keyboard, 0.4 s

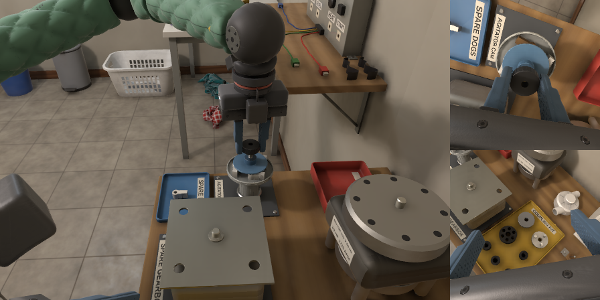R -39 248 108, 57 64 51, 81 -34 -48, 110. L 42 372 497, 0 100 0, 99 0 13, 33. Camera 502, -1 61 79, 100 2 0

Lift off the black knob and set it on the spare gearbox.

L> a4 r5 s7 e2 x33
